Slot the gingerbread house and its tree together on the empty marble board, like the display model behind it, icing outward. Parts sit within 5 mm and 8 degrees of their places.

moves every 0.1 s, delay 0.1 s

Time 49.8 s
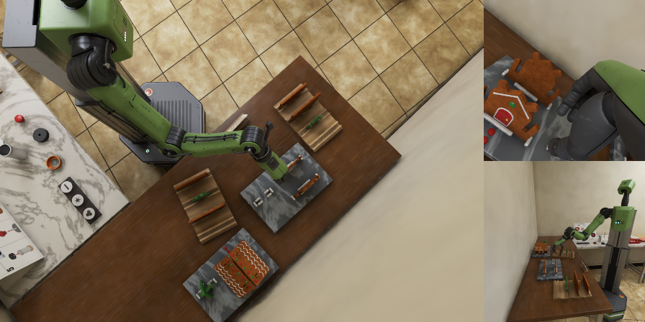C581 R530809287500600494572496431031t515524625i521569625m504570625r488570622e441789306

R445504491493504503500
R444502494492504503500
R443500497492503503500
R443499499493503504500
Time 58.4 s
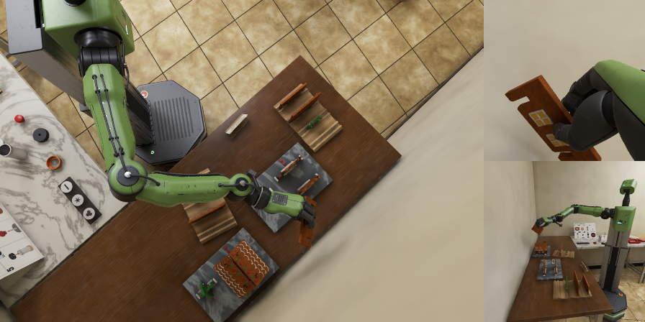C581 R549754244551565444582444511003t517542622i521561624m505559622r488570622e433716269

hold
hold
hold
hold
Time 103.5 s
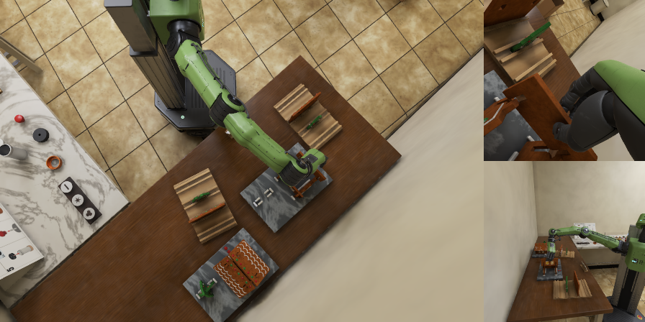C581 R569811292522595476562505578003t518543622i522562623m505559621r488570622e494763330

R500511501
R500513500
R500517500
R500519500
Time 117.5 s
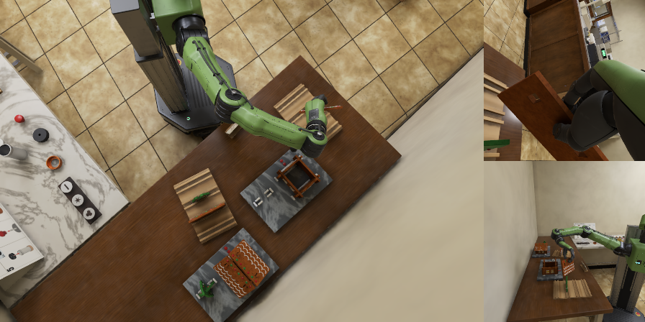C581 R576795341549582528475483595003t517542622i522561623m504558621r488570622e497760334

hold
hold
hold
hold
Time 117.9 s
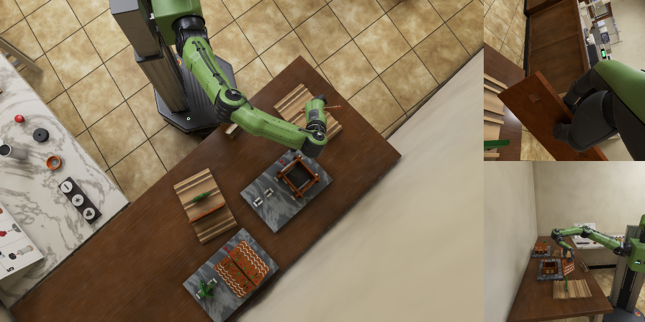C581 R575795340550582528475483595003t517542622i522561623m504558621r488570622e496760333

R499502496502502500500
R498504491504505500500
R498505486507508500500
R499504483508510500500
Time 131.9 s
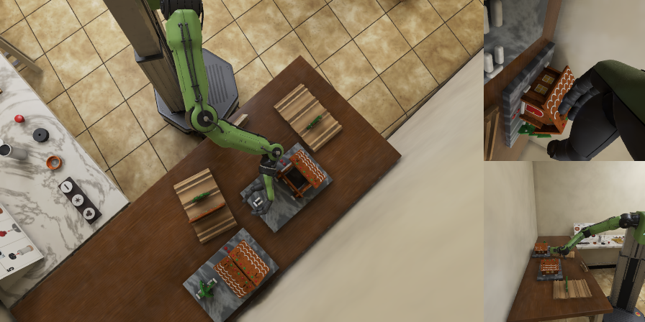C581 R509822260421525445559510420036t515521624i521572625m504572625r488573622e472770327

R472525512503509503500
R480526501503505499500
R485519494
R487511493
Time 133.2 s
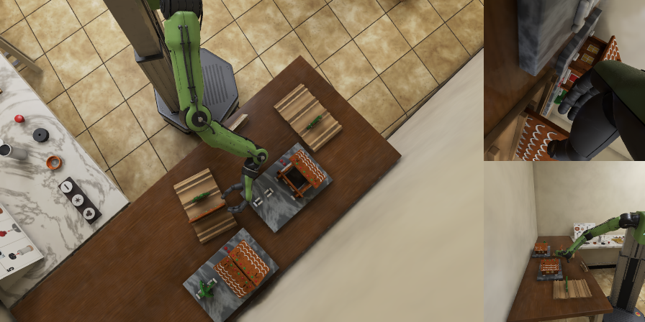C581 R490835260415523453550513415036t515521624i521572625m504572625r488573622e466775329

hold
hold
hold
Rt501510501i501495501m499495501
Rt502519497i501489497m500490496
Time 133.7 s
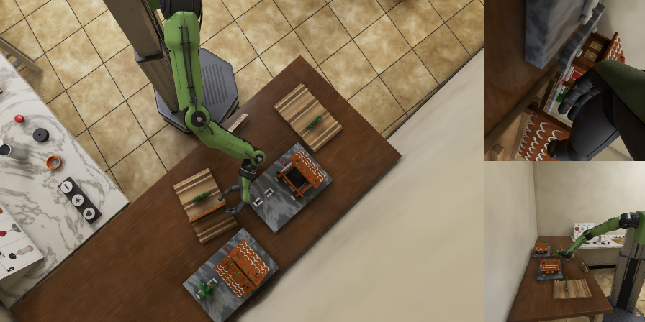C581 R489836259415523453550513415036t515521624i521572625m504572625r488573622e466775329

Rt502520497i501489498m500490497
Rt503521494i500490497m500490496
Rt503518494i499490496m500491495
Rt503518493i499490496m500491495
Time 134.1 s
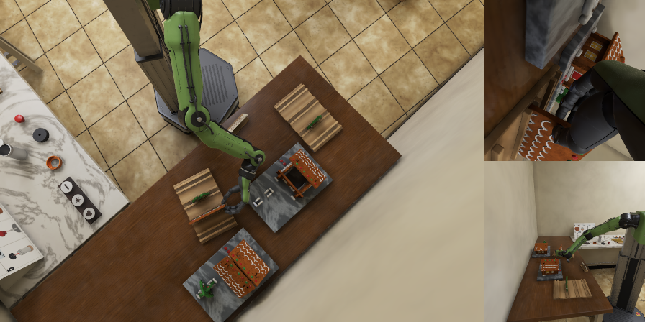C581 R489836259415523453550513415005t517542622i522561623m504561622r488573622e466775329

Rt502520491m501491495
Rt502521490m501491495
hold
hold
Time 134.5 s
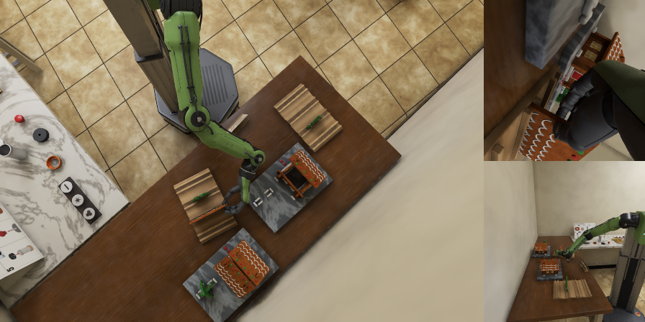C581 R489836259415523453550513415002t518543622i522561623m505560621r488573622e466775329

R501492500498500501500
R502483500496501503500
R505473500495501505500
R508469501495500506500
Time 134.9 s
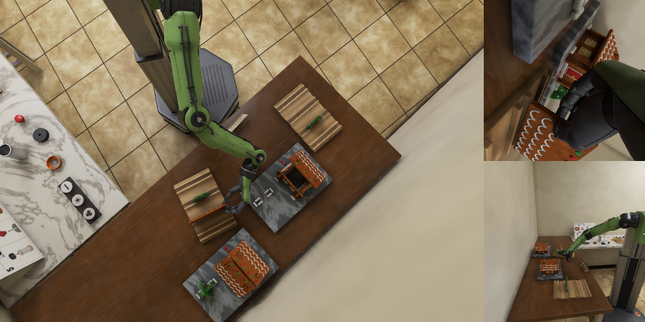C581 R490830259414518453549511414002t519544622i522562623m505559621r488573622e466773328

R518467502497495507500
R529468503499490508500
R536472504502486509500
R539478506503484509500
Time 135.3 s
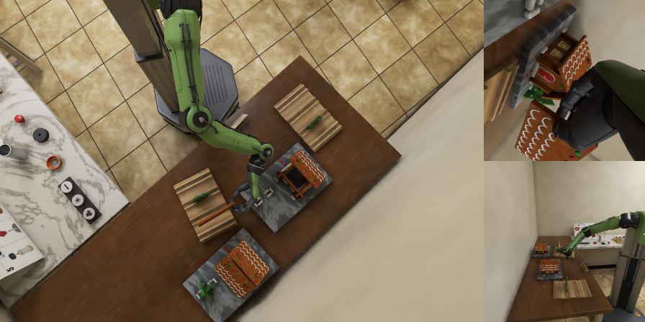C581 R501817259419508442558515420002t519544622i522562623m505559620r488573622e469766324

R538481507504483508500
R537483508503482508500
R537485509503482508500
R536486510503482508500
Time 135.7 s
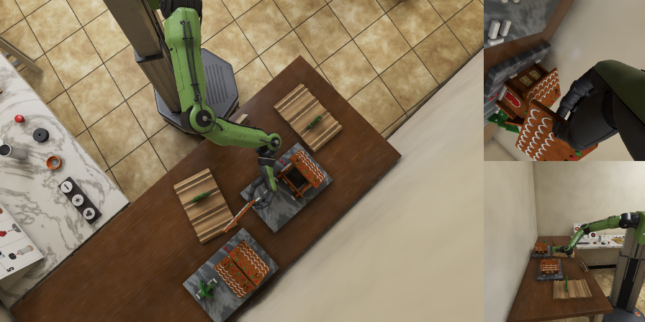C581 R518810262436503423574527439002t519544622i522562623m505559620r488573622e471759322

R535487512502483508500
R534487513502483509500
R533488513501483509500
R531489513500483508500
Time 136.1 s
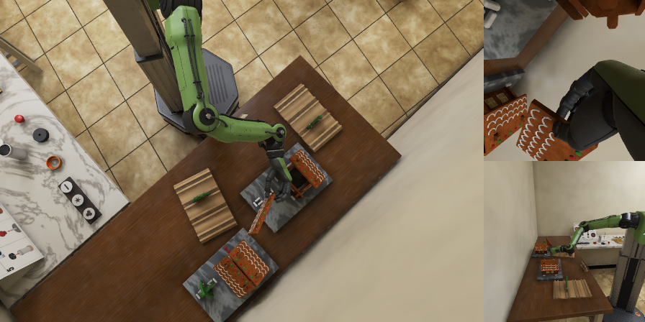C581 R533804266457498410583539459002t519544622i522562623m505559620r488573622e475752321

R526490512500485507500
R521491510499488506500
R516493508499491505500
R512495506499494503500
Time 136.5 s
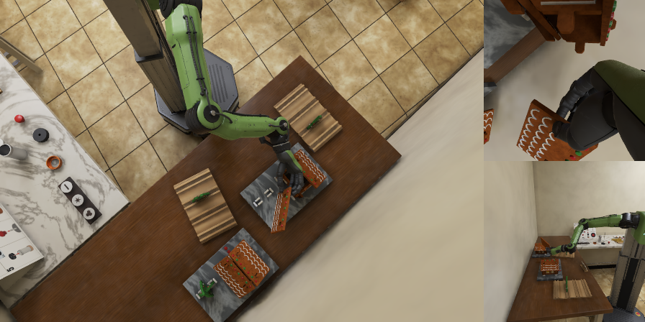C581 R544801271474494403585546475002t519544622i522562623m505559620r488573622e478746320

R507497503500497502500
hold
hold
R499499500
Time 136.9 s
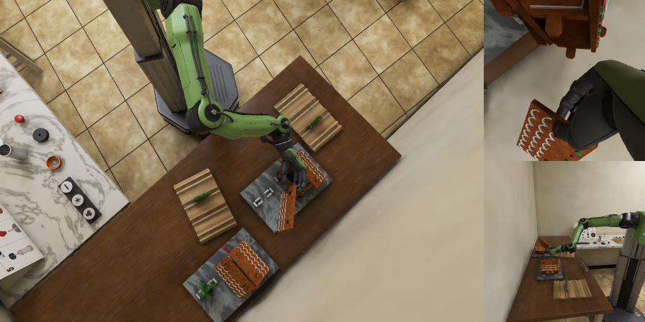C581 R546800271477494403585548477002t519544622i522562623m505559620r488573622e478746320

hold
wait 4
B500500495
B500500481
R499499500 B500500462
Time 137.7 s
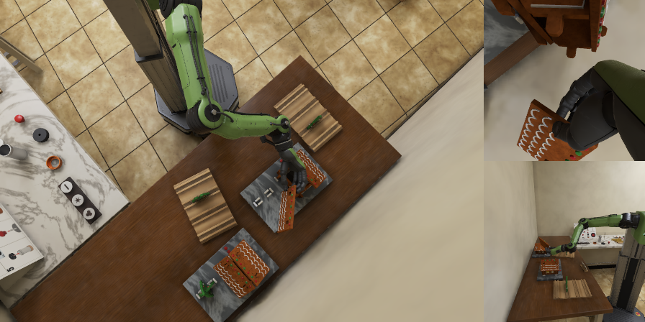C581 R544800270476494403585548476002t519544622i522562623m505559620r488573622e476746320

R498499499499500499500 B500500448
R497500499 B500500446
B500500454
R501499501 B500500472
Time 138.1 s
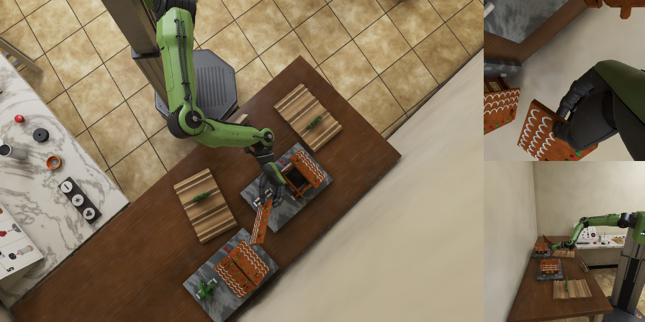C581 R518800256463494407581547464002t519544622i522562623m505559620r488573622e458745315

hold
R503498502
R502499502500500501500
hold
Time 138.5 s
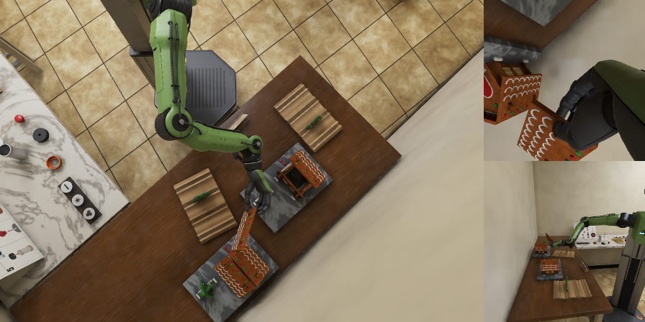C581 R513800254460493409580547462002t519544622i522562623m505559620r488573622e456745314

hold
hold
hold
R504502506501497502500
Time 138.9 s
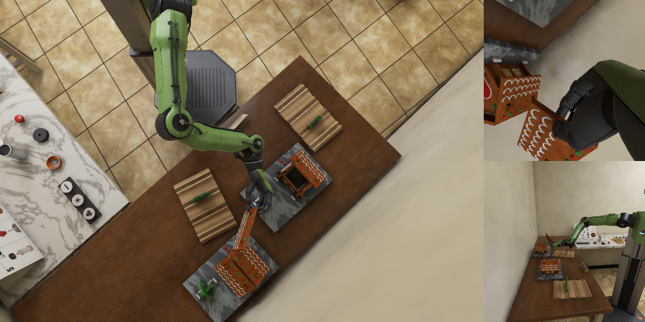C581 R513800254460493409579547462002t519544622i522562623m505559620r488573622e456746314

R508504512502494504500
R512505517502491505500
R515505520503489506500
R519506525503487508500
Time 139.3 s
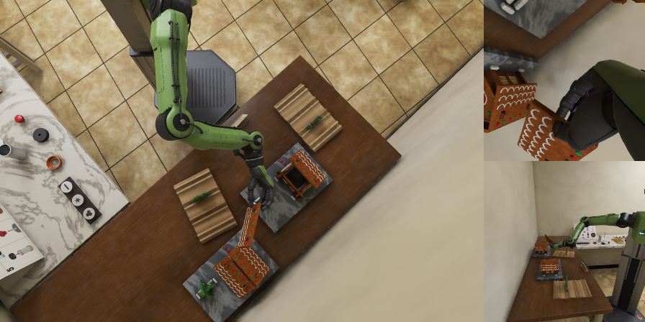C581 R517801259470494405580553471002t519544622i522562623m505559620r488573622e457743314

R522506528503485509500
R523504531503483509500
R523503533503483509500
R522502534502483510500
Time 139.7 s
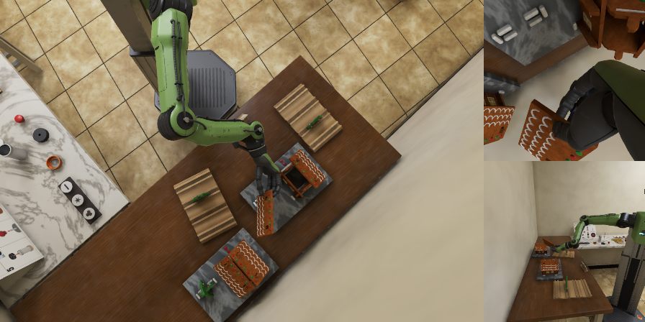C581 R527804271493496400577564492002t519544622i522562623m505559620r488573622e460738314

R520502533501484510500
R518502531501485509500e509492501
R516501530500486508500e508491501
R513501528500487508500e509491501
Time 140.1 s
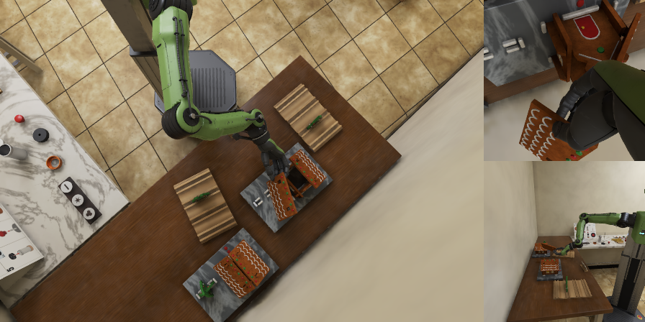C581 R536805284516499401567574510002t519544622i522562623m505559620r488573622e464735314

R511500525500488507500e508492501
R510500523500488507500e507494501
R509500522499489506500e505495501
R508500522499489506500e501500500
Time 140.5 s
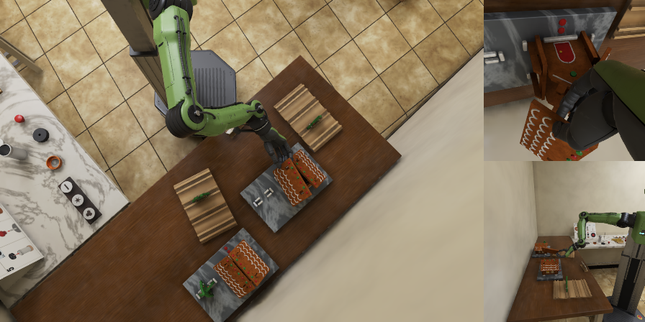C581 R541805295534501406556580521002t519544622i522562623m505559620r488573622e467732315

R507501519498488507500e493506499
R502504508498491506500e481518498
R497510497499496504500e473529498
R492517487501500503500e478526499
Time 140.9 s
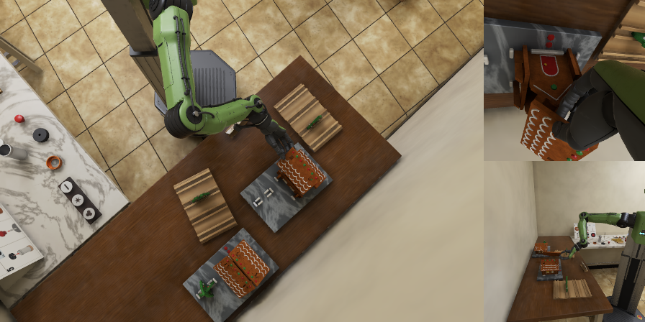C581 R543807301546502411545585526002t519544622i522562623m505559620r488573622e461738314

R490520482502501503500e487517500
R492518484e487515501
R494515489501500502500e487517502
R496514493502499501500e490513502
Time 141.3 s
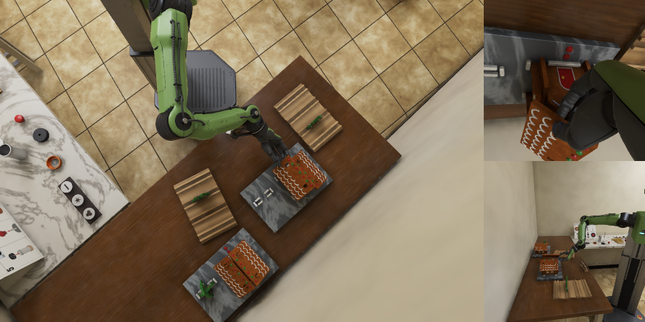C581 R540815294545506411542586527002t519544622i522562623m505559620r488572622e455745314

R498512495503498501500e494508501
R499508498502498501500
hold
hold
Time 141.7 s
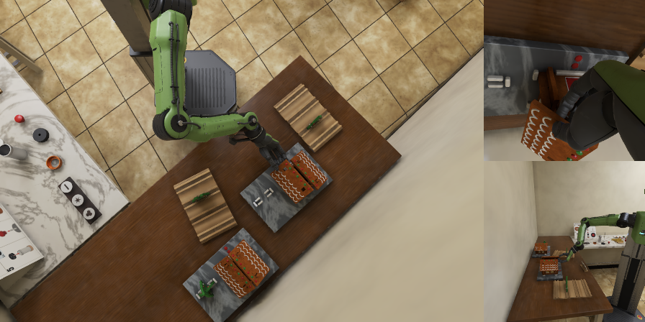C581 R539819293547509412540586531002t519544622i522562623m505559620r488573622e453747315

hold
hold
hold
R501500500
hold
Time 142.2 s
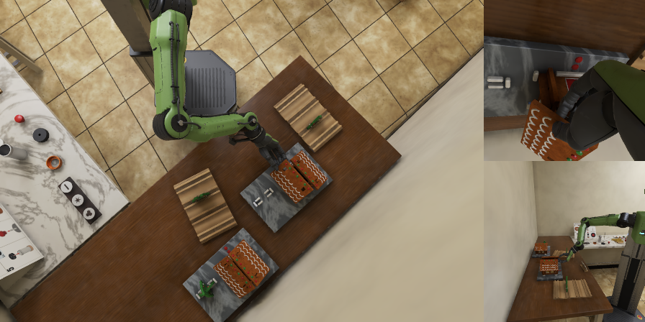C581 R539819293547509412540586531002t519544622i522562623m505559620r488573622e453747315

hold
hold
R500499500
R500498499
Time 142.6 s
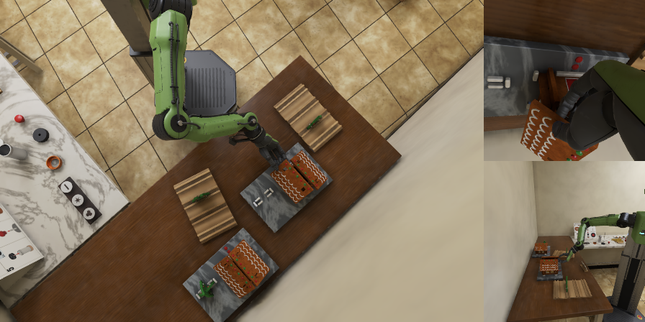C581 R539819293547509412540586531002t519544622i522562623m505559620r488573622e453747315

R500497497499500501500
R500498496
R501499495
R502500494501500500500
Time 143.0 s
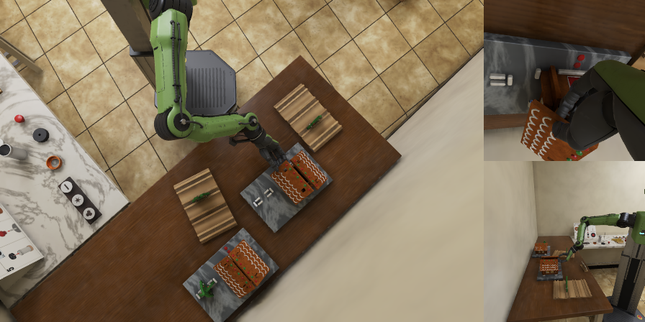C581 R539819291547509412539587530002t519543622i522562623m505559620r488573622e456744314

hold
hold
R500500500
R500499500
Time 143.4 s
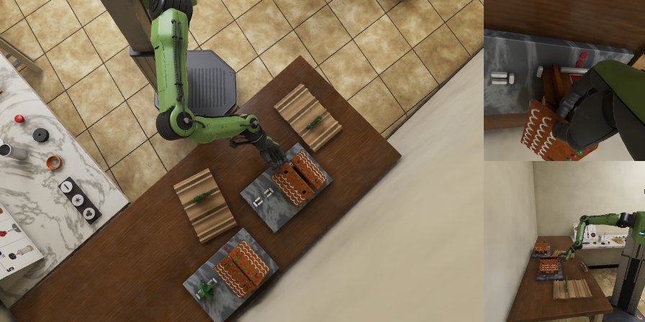C581 R540819290547510413539587531002t519543622i522562623m505559620r488573622e458742314

hold
hold
hold
hold
R501500501
